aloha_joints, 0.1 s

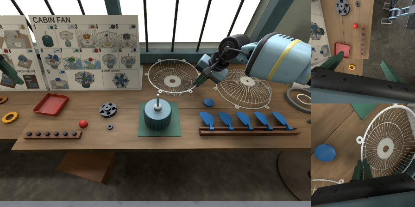R joints 114 34 -94 71 -83 62 -115, 659 -185 825, 18 31 -93, 47 81 36, 5. L joints 128 73 -78 116 101 -107 124, 422 378 1006, 0 0 -100, -98 18 0, 110. Torso joints 366. Base. Head 0 52. Camera 204 0 1260, 62 0 -79, 0 -100 0
[2.237, 1.279, -1.362, 2.027, 1.763, -1.861, 2.172, 1.00, 1.994, 0.590, -1.642, 1.245, -1.455, 1.086, -2.007, 0.04, 0.366, 0.000, 0.000, 0.000, 0.000, 0.908]

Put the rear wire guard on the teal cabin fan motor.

[2.239, 1.280, -1.360, 2.028, 1.765, -1.863, 2.172, 1.00, 2.024, 0.599, -1.662, 1.260, -1.431, 1.081, -2.003, 0.00, 0.365, 0.000, 0.000, 0.000, 0.000, 0.908]
